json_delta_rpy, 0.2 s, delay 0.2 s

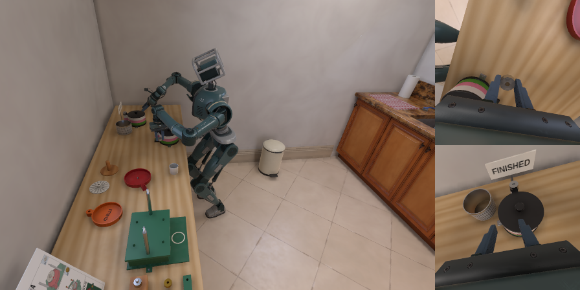R 471 -322 949, 68 -16 -71, -22 -98 0, 46. L 433 127 926, 0 0 -100, 100 7 0, 29. Base. Camera 649 1483 1769, -36 -76 -55, -92 39 7

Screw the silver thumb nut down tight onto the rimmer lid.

{"left": {"position": {"x": -3.1, "y": -47.2, "z": 0.6}, "rotation": {"roll": 0.0, "pitch": -0.3, "yaw": -6.2}, "grip": 0.00}}
